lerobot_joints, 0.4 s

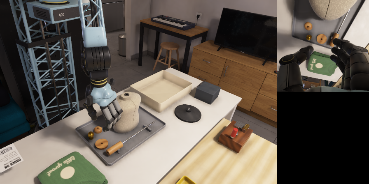R joints 24 59 -6 93 14 29 -43, 699 -306 157, 0 0 -100, 100 6 0, 56, tips 0 -42 176, 30 38 178, 0 38 178, -30 38 178. Torso joints 752. Camera 1141 -762 717, -43 71 -55, 84 54 4
{"j1.pos": 24.1, "j2.pos": 58.7, "j3.pos": -5.7, "j4.pos": 93.2, "j5.pos": 13.6, "j6.pos": 28.7, "j7.pos": -42.7, "grip.pos": 37, "thumb_x.pos": 0.0, "thumb_y.pos": -41.7, "thumb_z.pos": 176.0, "index_x.pos": 30.3, "index_y.pos": 37.7, "index_z.pos": 178.0, "middle_x.pos": 0.0, "middle_y.pos": 37.7, "middle_z.pos": 178.0, "ring_x.pos": -30.3, "ring_y.pos": 37.7, "ring_z.pos": 178.0, "t1.pos": 752.0}

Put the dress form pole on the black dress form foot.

{"j1.pos": 18.9, "j2.pos": 64.1, "j3.pos": -9.0, "j4.pos": 85.6, "j5.pos": 18.6, "j6.pos": 30.9, "j7.pos": -29.5, "grip.pos": 37, "thumb_x.pos": 0.0, "thumb_y.pos": -41.1, "thumb_z.pos": 176.2, "index_x.pos": 30.3, "index_y.pos": 38.2, "index_z.pos": 178.1, "middle_x.pos": 0.0, "middle_y.pos": 38.2, "middle_z.pos": 178.1, "ring_x.pos": -30.3, "ring_y.pos": 38.2, "ring_z.pos": 178.1, "t1.pos": 752.0}
